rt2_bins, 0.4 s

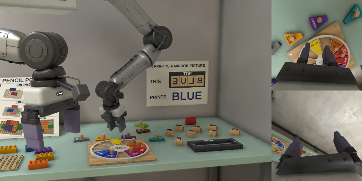R 550 -104 233, 2 6 -100, 45 -89 -5, 94. L 92 300 78, -17 34 -93, 90 44 0, 40. Base. Camera 1134 -282 413, -83 54 -15, 54 84 -1

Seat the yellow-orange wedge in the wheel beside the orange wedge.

0 128 128 128 128 128 128 0 98 119 127 128 127 187 147 128 128 128
